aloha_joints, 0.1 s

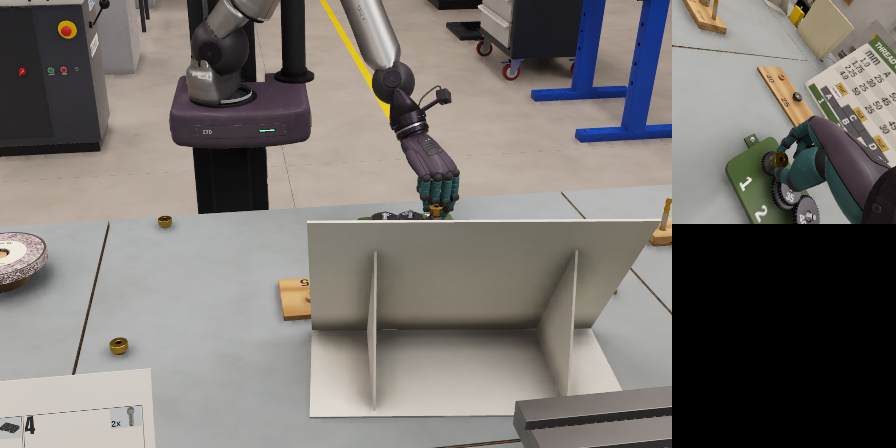R joints -70 38 -23 110 -27 0 52, 400 386 58, 0 0 -100, 85 52 0, 9, tips 11 29 125, 20 62 125, 7 45 69, -10 41 63, -22 41 56. Torso joints 715. Base. Camera 1657 86 699, -88 8 -47, 9 100 0
[-1.227, 0.660, -0.410, 1.922, -0.479, 0.001, 0.900, 0.09, 0.011, 0.029, 0.125, 0.020, 0.062, 0.125, 0.007, 0.045, 0.069, -0.010, 0.041, 0.063, -0.022, 0.041, 0.056, 0.715, 0.000, 0.000, 0.000]

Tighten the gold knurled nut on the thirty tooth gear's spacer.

[-1.228, 0.660, -0.409, 1.921, -0.479, 0.003, 0.901, 0.00, 0.020, 0.046, 0.120, 0.018, 0.047, 0.120, 0.007, 0.045, 0.068, -0.010, 0.041, 0.063, -0.022, 0.041, 0.056, 0.715, 0.000, 0.000, 0.000]
